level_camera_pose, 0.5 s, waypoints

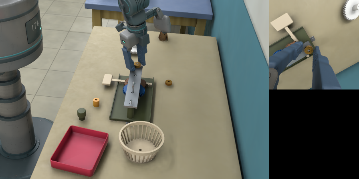R 58 689 1081, 15 98 13, 76 -20 62, 35. Camera 771, 3 60 80, 100 -5 0
R514672520515598513576480562035

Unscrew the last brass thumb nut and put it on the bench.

R515672517519598497597480486035
